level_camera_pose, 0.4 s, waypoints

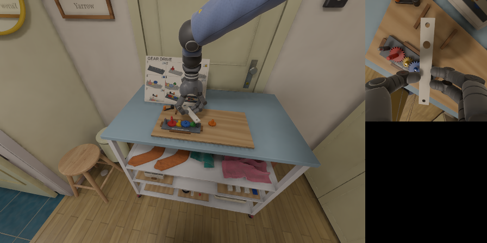R 40 427 558, 2 100 -4, 92 0 40, 19, tips 0 -23 159, 15 18 160, -15 18 160. Base. Camera 526, 0 66 75, 100 0 0
R510607389502600496592500540019t500500500i500500500m500500500 B500500500

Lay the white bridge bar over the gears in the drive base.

R507606387502600497575500566004t500507496i500495498m500496498
